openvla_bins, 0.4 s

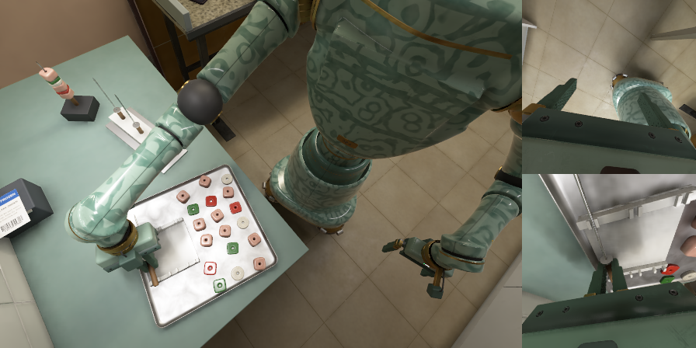R -266 216 584, 11 67 74, 89 -39 22, 11. L 423 253 719, -5 41 91, -84 -51 19, 110. Base. Camera 1413, 5 -41 -91

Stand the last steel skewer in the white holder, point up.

129 114 108 130 120 126 0 128 128 128 128 128 128 255 128 128 128
